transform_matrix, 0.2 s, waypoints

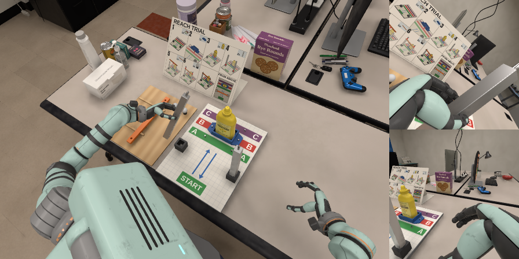R 406 -259 233, 7 69 -72, 99 -10 0, 68, tips 13 -1 104, 18 79 105, 4 80 106. L 520 223 215, 7 -99 -10, -95 -10 31, 20, tips 12 -22 104, 18 -54 105, 4 -54 105. Base. Camera 97 -126 975, 44 28 -85, 46 -89 -6
right matrix: 0.069 0.995 0.074 0.406 0.715 -0.101 0.691 -0.259 0.695 0.005 -0.719 0.233; gripper: 0.068; thumb: 0.013 -0.001 0.104; index: 0.018 0.079 0.105; middle: 0.004 0.080 0.106
left matrix: 0.315 -0.947 0.067 0.520 -0.078 -0.096 -0.992 0.223 0.946 0.307 -0.104 0.215; gripper: 0.020; thumb: 0.012 -0.022 0.104; index: 0.018 -0.054 0.105; middle: 0.004 -0.054 0.105
base: 0.000 0.000 0.000

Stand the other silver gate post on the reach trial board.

right matrix: 0.069 0.995 0.073 0.406 0.716 -0.100 0.691 -0.259 0.695 0.005 -0.719 0.233; gripper: 0.069; thumb: 0.013 -0.002 0.104
left matrix: 0.255 -0.967 -0.021 0.515 -0.011 0.019 -1.000 0.197 0.967 0.256 -0.006 0.221; gripper: 0.005; thumb: 0.014 -0.038 0.100; index: 0.017 -0.043 0.101; middle: 0.004 -0.046 0.102
